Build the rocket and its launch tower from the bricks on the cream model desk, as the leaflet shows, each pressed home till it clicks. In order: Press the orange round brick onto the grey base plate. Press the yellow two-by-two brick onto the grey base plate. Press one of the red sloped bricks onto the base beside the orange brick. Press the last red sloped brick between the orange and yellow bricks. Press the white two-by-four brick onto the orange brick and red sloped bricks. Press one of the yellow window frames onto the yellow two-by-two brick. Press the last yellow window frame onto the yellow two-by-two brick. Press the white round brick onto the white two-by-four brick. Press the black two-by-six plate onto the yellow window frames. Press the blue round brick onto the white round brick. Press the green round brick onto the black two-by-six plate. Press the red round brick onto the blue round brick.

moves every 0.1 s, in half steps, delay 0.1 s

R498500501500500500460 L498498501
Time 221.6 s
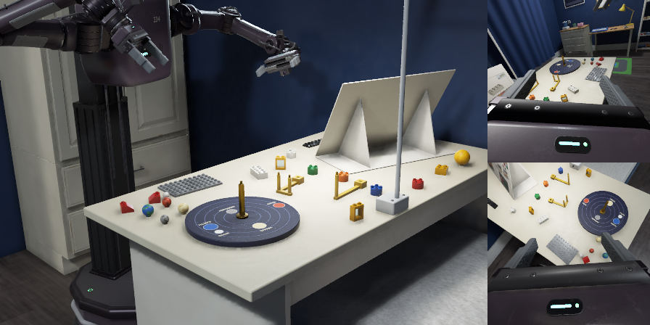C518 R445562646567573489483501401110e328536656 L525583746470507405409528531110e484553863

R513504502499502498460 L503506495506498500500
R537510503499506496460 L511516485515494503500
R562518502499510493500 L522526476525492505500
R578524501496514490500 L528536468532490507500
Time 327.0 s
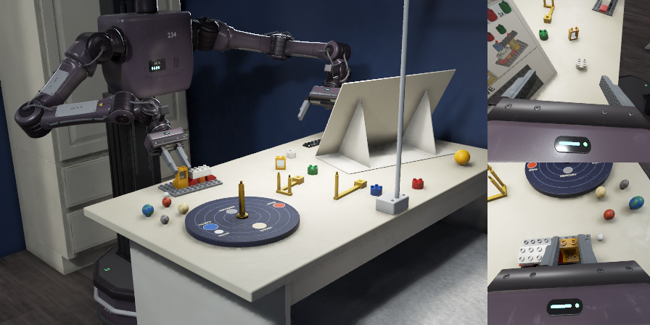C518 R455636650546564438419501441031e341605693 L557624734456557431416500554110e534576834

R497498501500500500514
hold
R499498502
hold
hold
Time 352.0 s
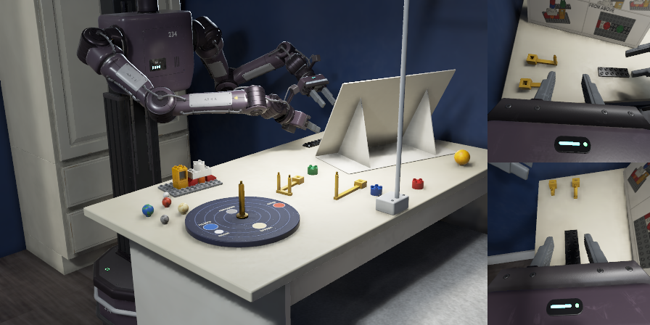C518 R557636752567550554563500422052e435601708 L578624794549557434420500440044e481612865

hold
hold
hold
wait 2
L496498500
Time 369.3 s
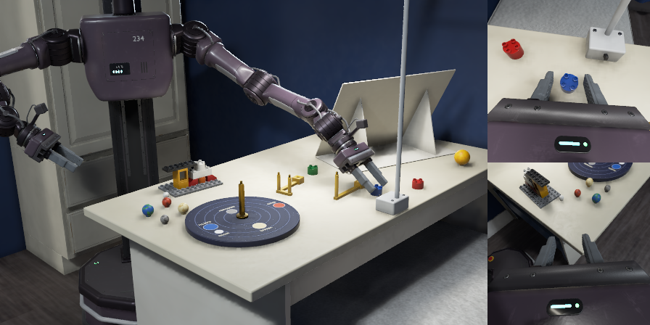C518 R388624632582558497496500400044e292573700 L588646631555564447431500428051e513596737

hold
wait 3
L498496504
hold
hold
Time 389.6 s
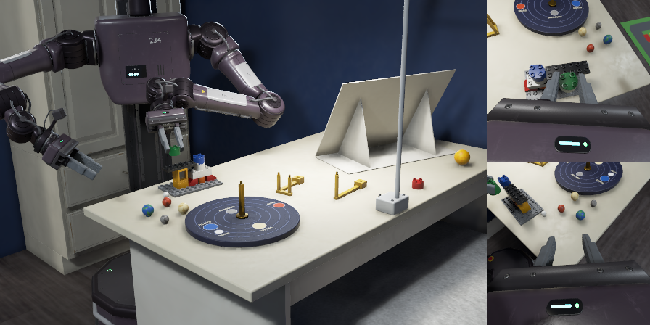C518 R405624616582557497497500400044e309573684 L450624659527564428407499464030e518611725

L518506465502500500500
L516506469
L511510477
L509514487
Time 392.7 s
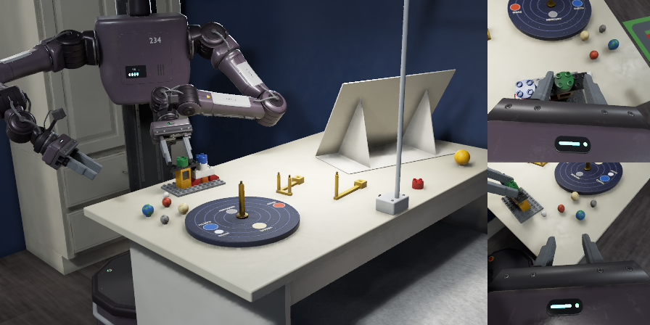C518 R405624616582557497497500400044e309573684 L454628651527565429407500464052e519611727

L540446502498492500500
L570456500498486500500
L598470502496482498500e533492544
L610480503496480498500e543484551
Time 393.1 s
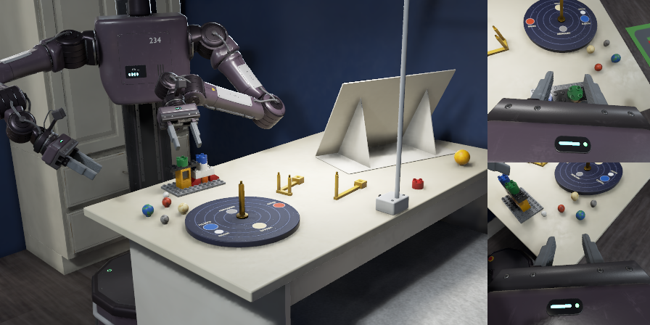C518 R405624616582557497497500400044e309573684 L463618651531564430409500459052e519614732

L612486503496480498500
L610490503496480498500
L610490505496480498500
L612492505498480498500
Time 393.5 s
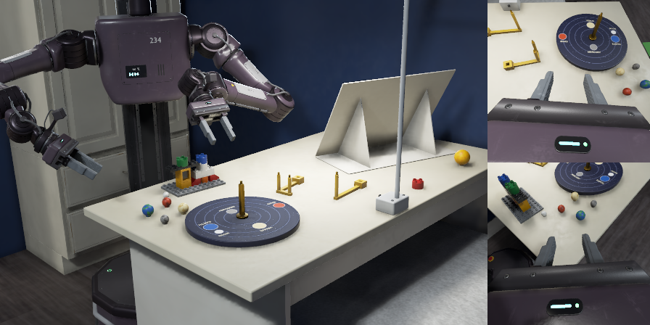C518 R405624616582557497497500400044e309573684 L487615651543562434416500445052e527611744

L612496503498480498500
L612498503496478498500
L610498505496478496500
L610500505498480496500
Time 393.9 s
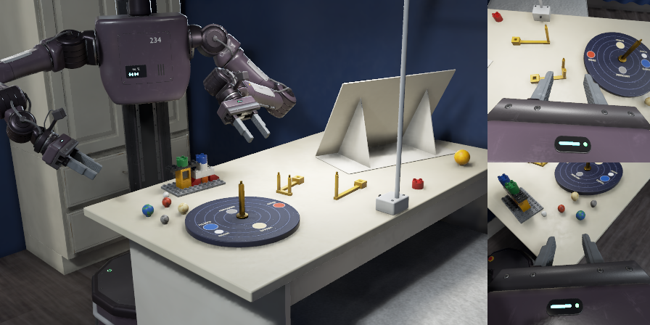C518 R405624616582557497497500400044e309573684 L512614651553560440426499433052e529611756

L606500504498480498500
L592502506498482498500
L572500504498486498500
L540500502498492498500
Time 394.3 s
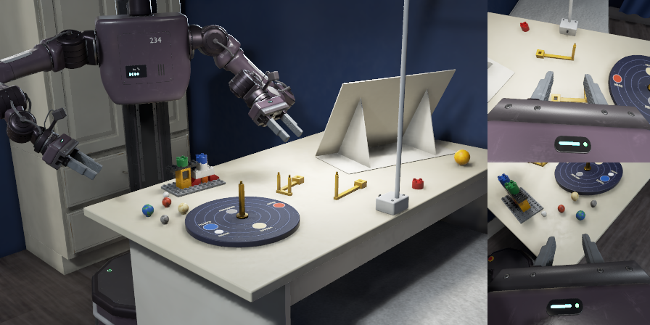C518 R405624616582558497497500400044e309573684 L535614652562559448436500423052e528611761

hold
L500498502
hold
hold
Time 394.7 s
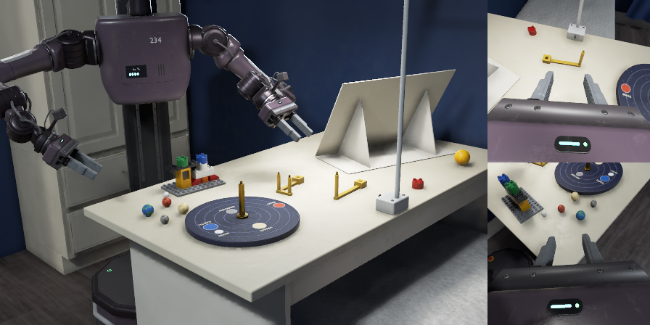C518 R405624616582558497497500400044e309573684 L540614652565558450439500421052e529611762

hold
B502496500
B508486500
B515473500
B519466500
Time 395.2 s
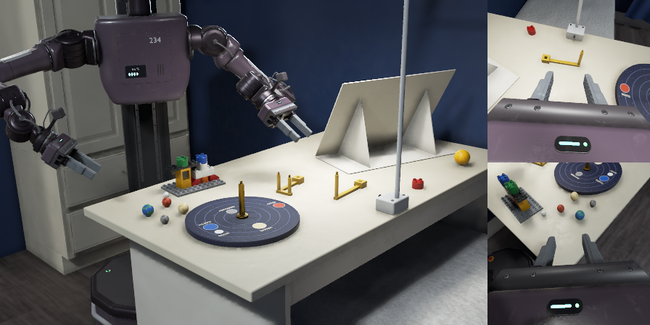C518 R404623615582558497497500400044e307573682 L539615650564558450439499421052e527611760

B518469500
B512480500
hold
hold
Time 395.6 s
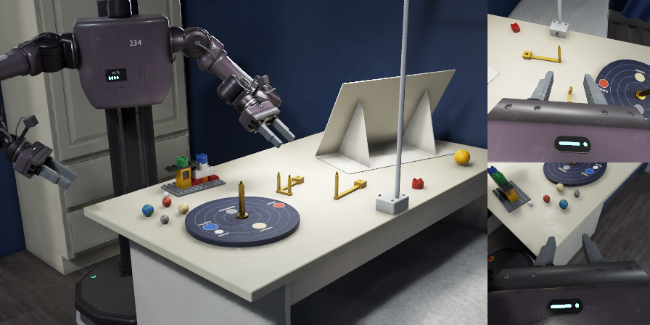C518 R390625602582557498497501400044e296573671 L526614638565558450439501421052e516611750

hold
hold
hold
hold
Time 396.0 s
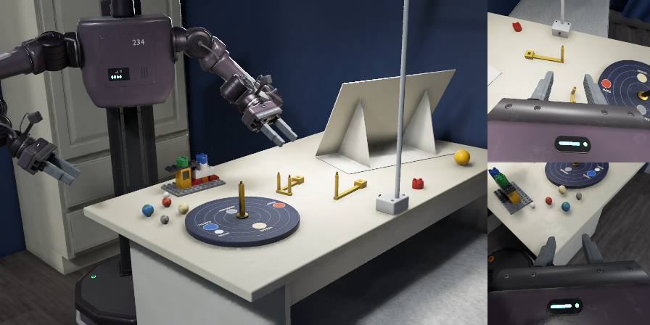C518 R393624605582558497497500400044e296573672 L528615641565558450439500421052e517611750

hold
hold
hold
hold
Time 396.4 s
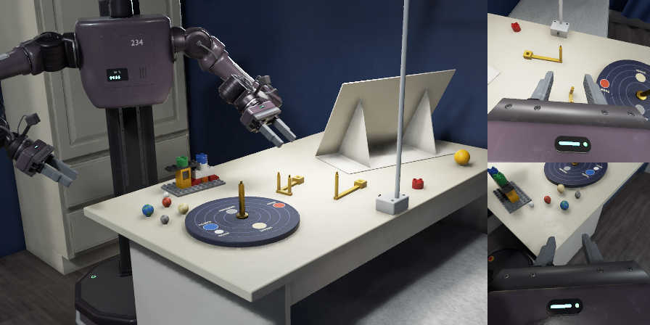C518 R392624604582558497497500400044e296573672 L528614640565558450439500421052e516611750

L530504502500494500500
L564512502498488498500
L588516503498484498500
L602518506498482498500
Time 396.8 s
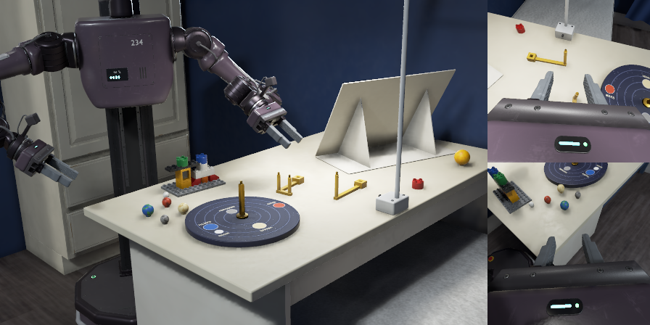C518 R392624604582557497497500400044e296573672 L535616640567557453443500418052e517610751

L608518507498482498500
L608518505498480496500
L606518505498480496500
L608518505498480496500
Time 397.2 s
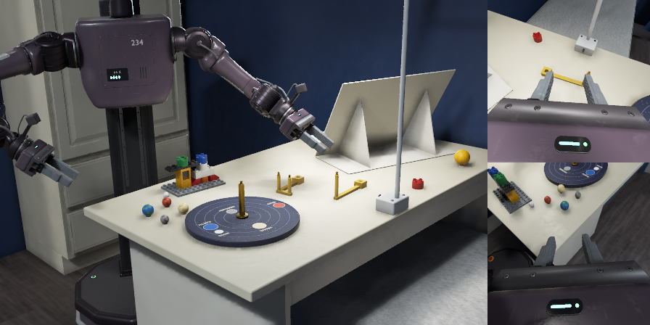C518 R392624604582558497497500400044e296573672 L561621640575555464457500410052e519607749

L606520506498480496500e510488471
L606518506498480496500
L604520504498482496500
L606518505498482496500
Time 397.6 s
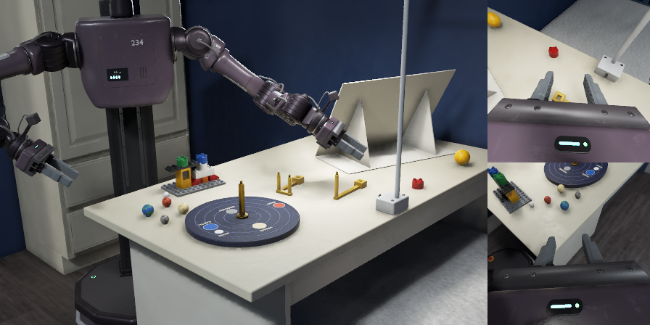C518 R393624604582558497497500400044e296573672 L582625641581553474470500405052e521605744

L604520506498480498500
L598520506498480498500
L580528503500486496500
L556530501500490496500
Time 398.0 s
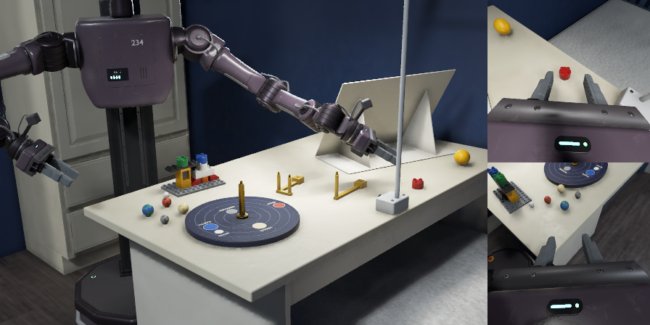C518 R393624604582558497497500400044e296573672 L606630642585551486484500401052e523601733

L526518502
hold
hold
hold
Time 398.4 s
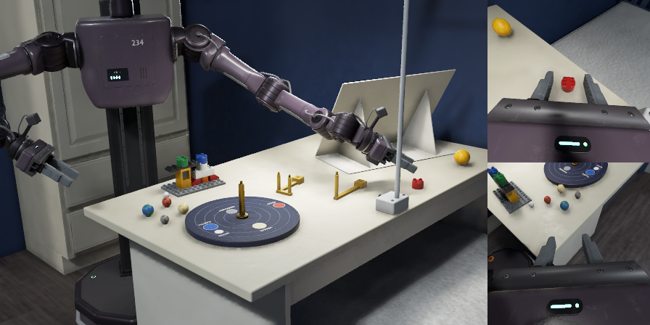C518 R393624604582558497497500400044e296573672 L614635642586550491489500401052e522599726

hold
hold
hold
L496498500
hold
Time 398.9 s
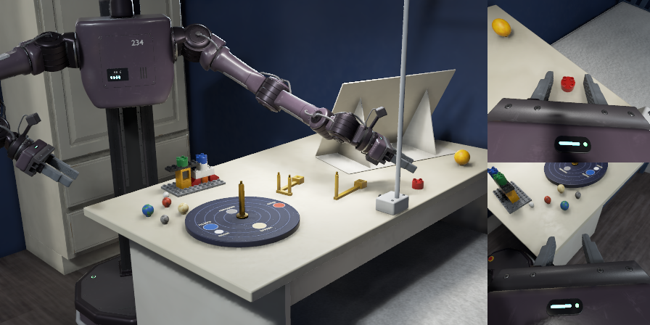C518 R393624604582558497497500400044e296573672 L613635642586550490489500401052e522599726

L498498502
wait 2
L516512501
L530528500498498500500
L524538499
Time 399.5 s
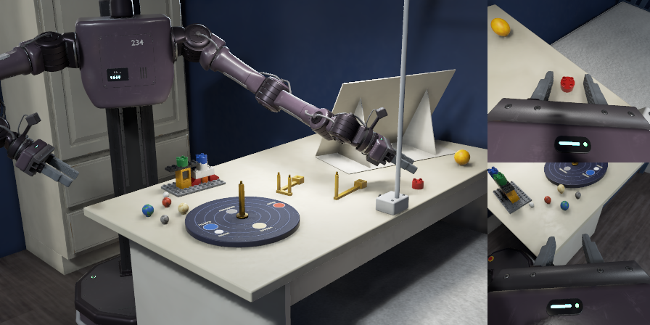C518 R393624604582558497497500400044e296573672 L615636642586550490489500401052e522599725

L510540501
L502532504
L498522504
L496512502
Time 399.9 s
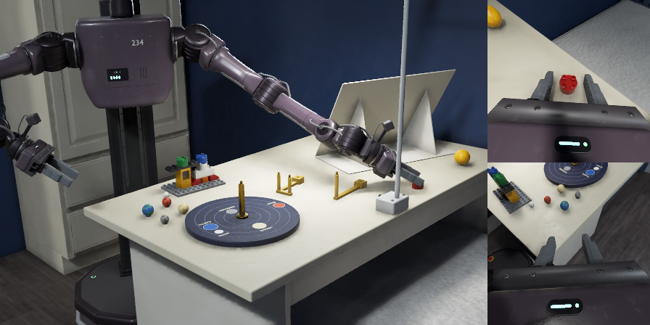C518 R393624604582558497497500400044e296573672 L619645641586550491490499401052e520598719

hold
hold
L498496504
L500496504500500500460
L498496504500500500460
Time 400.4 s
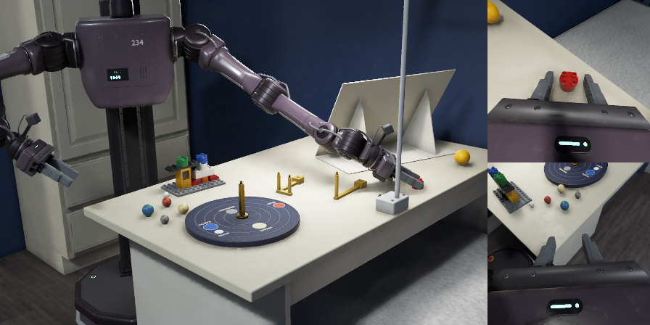C518 R393624604582558497497500400044e296573672 L619647641586550491490499401052e519598718

L498498502500500500460
L498498504
L498496502500500500460
L498496504500500500467
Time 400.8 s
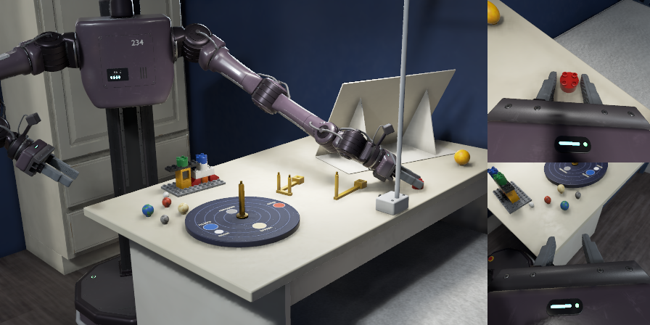C518 R393624604582558497497500400044e296573672 L619647641586550491490500401031e519598718

hold
hold
L498498502
hold
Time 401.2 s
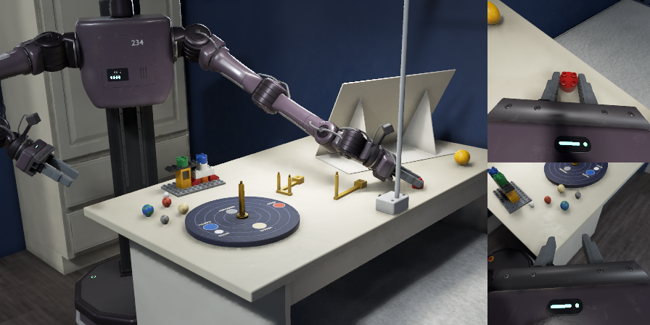C518 R393624604582558497497500400044e296573672 L619647642586550491490500401030e519598718

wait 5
L498496504
hold
hold
hold
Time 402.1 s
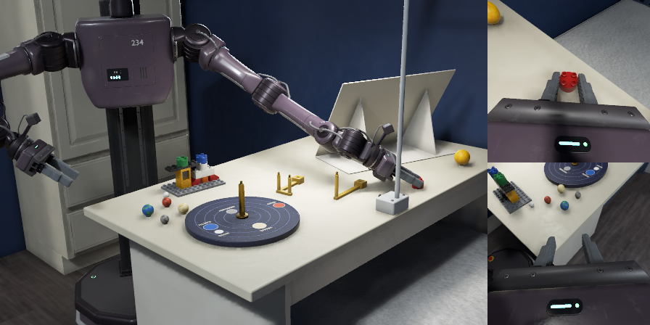C518 R393624604582558497497500400044e296573672 L619647642586550491490500401030e519598718

L496482504
L494464504
L480454503500504500500e506508528
L458450501500508500500
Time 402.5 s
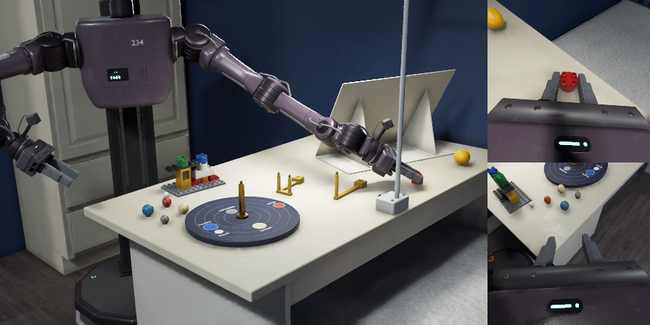C518 R393624604582558497497500400044e296573672 L618642642586550490489500401030e520598720

L434456502500510500500
L416462503500512500500
L406470502500514500500
L404474500500514500500
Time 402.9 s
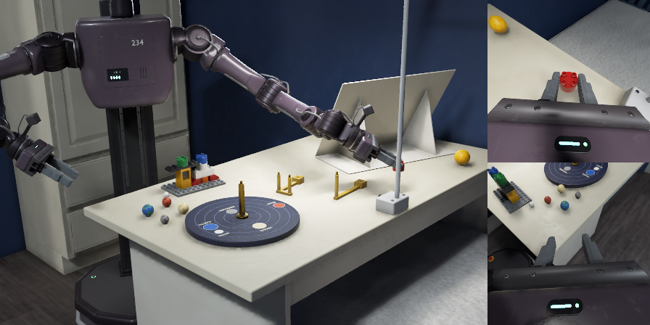C518 R393624604582558497497500400044e296573672 L602633642585550483480500402030e522602734

L404478500500514500500
L402480500500514500500
L402482500500514502500
L402482500500516502500
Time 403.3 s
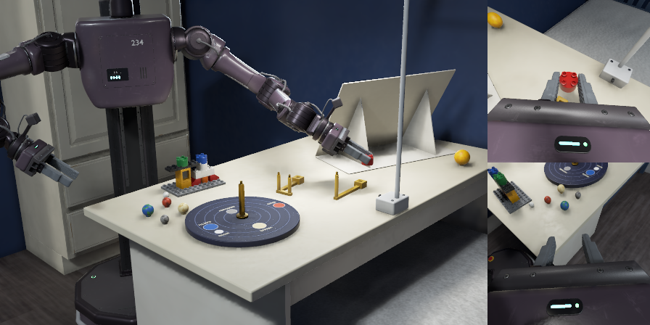C518 R393624604582558497497500400044e296573672 L581628641582550473469500405030e523603745

L402484500500516500500
L402488502498514500500
L404490502498514500500
L406490500500514500500
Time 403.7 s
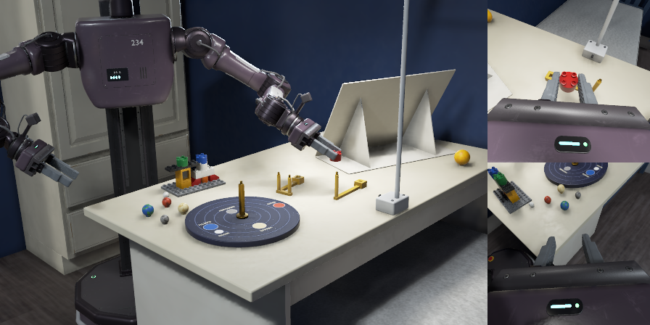C518 R392624604582558497497500400044e296573672 L559625642579550464459499409030e524601751

L418490499500514500500
L436494500500510500500
L464498502
L490498501500502502500
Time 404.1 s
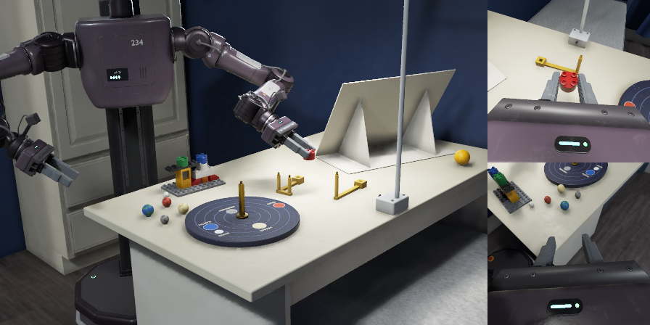C518 R392624604582558497497500400044e296573672 L542624641575550457451499413030e527596752

hold
hold
B499500500
B491501500
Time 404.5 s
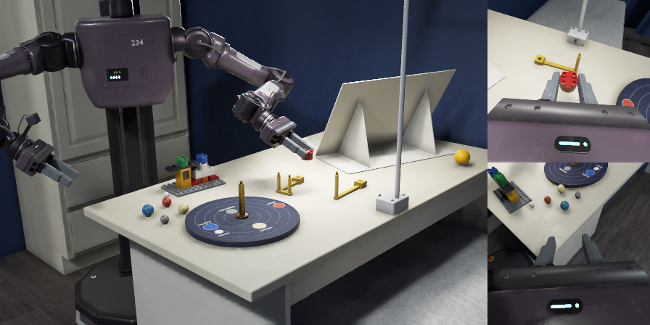C518 R393624604582558497497500400044e296573672 L542624641575550457450499413030e526597752

B476503500
B461505500
B452506500
B450507500
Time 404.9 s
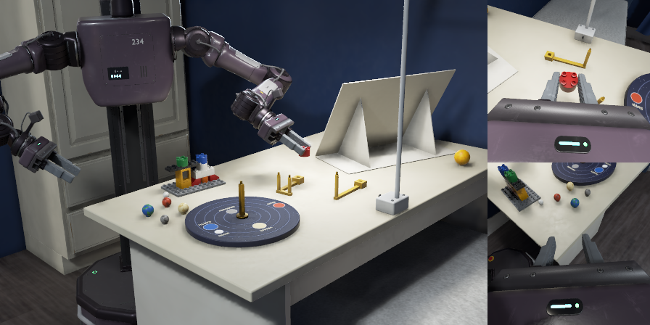C518 R391624616582558498497500400044e295573682 L541624653575550457450499413030e526596762

B457506500
B471504500
B488501500
hold
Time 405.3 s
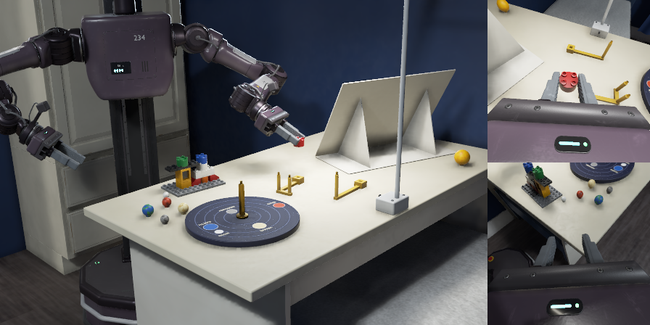C518 R389623634582558497497499400044e294573700 L539623671575550456450498413030e523597780

hold
hold
hold
hold
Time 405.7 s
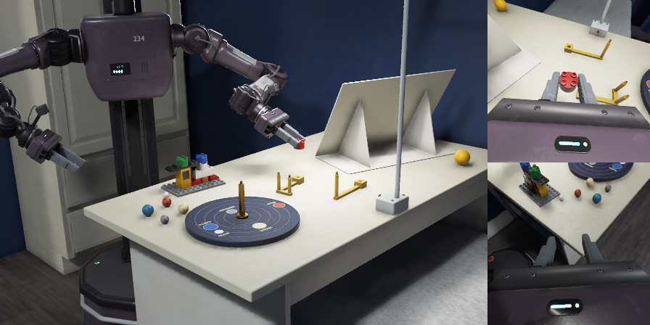C518 R389624632582558497497500400044e293573700 L539624669575551457450499413030e523597780

hold
hold
hold
hold
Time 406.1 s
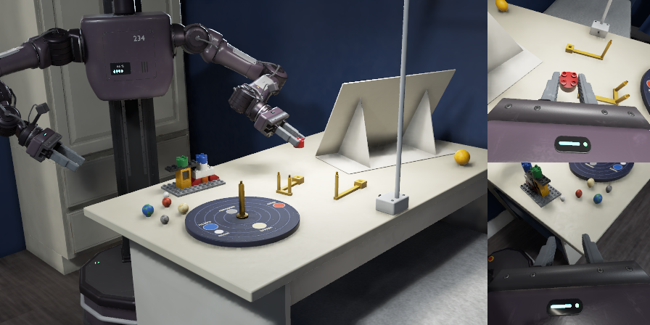C518 R389624633582558497497500400044e293573700 L539624670575550457450499413030e523597780

L468496502500504500500
L434492502500510500500
L410490500500514500500
L396492500500516500500
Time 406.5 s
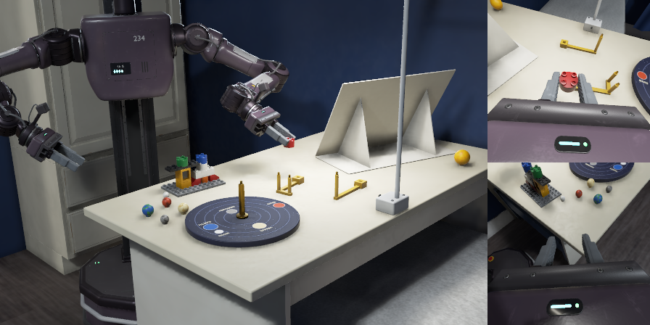C518 R389624633582558497497500400044e293573700 L530623670573550453446499416030e525594779

L390492501500518500500
L392490501500518500500
L390492501500516500500
L388492501500516500500
